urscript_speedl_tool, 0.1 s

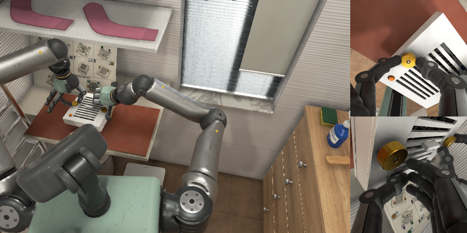R -299 818 764, -63 61 48, -77 -57 -29, 0, tips 0 -8 144, 23 5 147, 0 6 148, -23 1 146. L -403 820 743, 0 100 0, 91 0 42, 20, tips 0 20 144, 23 -102 129, 0 -18 146, -23 -102 130. Base. Camera 944, 2 77 63, 100 -2 0

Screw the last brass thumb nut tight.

speedl(in_tool([0.000, 0.000, 0.000, 0.00, 0.00, 0.00]), a=5) # right
rq_move(255) # right
set_thumb([0.000, 0.000, 0.000]) # right
set_index([0.000, 0.000, 0.000]) # right
set_middle([0.000, 0.000, 0.000]) # right
set_ring([0.000, 0.000, 0.000]) # right
speedl(in_tool([0.000, 0.000, 0.000, 0.00, 0.00, 0.00]), a=5) # left
rq_move(249) # left
set_thumb([0.000, -0.026, -0.025]) # left
set_index([0.000, 0.012, 0.012]) # left
set_middle([0.000, 0.032, -0.037]) # left
set_ring([0.000, 0.010, 0.009]) # left
set_base([0.000, 0.000, 0.00])
